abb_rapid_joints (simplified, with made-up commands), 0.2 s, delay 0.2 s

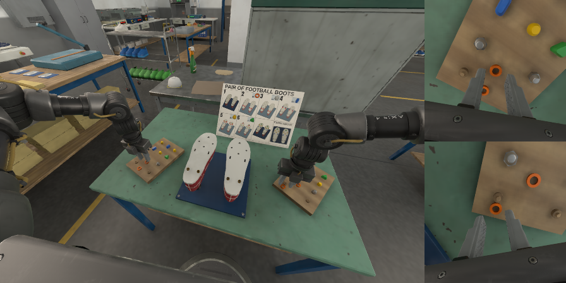R joints 105 31 -123 115 -62 2 1, 470 -239 58, 0 0 -100, -18 -98 0, 29. L joints 105 51 -124 102 -66 5 -47, 499 407 54, 0 0 -100, -11 -99 0, 29. Torso joints 675. Base. Camera 130 13 593, 70 12 -71, 16 -99 0
T_ROB_R: MoveAbsJ [105.0,31.5,-122.8,114.8,-62.3,1.8,0.7], v10, fine, tool0;
T_ROB_R: g_MoveTo 29.3;
T_ROB_L: MoveAbsJ [105.0,50.8,-124.1,101.6,-66.2,4.6,-47.0], v10, fine, tool0;
T_ROB_L: g_MoveTo 29.4;
Set_torso [674.8];
Set_base [0.0,0.0,0.0];

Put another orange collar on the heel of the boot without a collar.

T_ROB_L: MoveAbsJ [102.3,50.4,-124.3,100.4,-64.2,3.1,-47.7], v60, fine, tool0;
